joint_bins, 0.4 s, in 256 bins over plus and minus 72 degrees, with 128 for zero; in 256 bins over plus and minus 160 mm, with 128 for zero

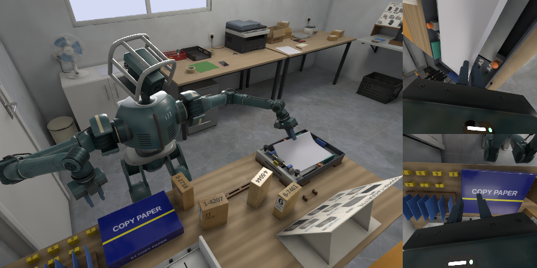R joints 95 82 -70 134 -72 107 39, 289 -313 989, -1 0 -100, -27 96 0, 31. L joints 120 117 -112 87 78 -60 67, 312 721 873, 52 25 -82, -84 0 -54, 8. Torso joints 317. Base. Camera 923 -218 1673, -69 39 -61, 50 87 -2

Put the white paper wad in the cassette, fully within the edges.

128 128 128 128 128 128 128 72 127 130 124 128 128 133 127 0 128 128 128 128
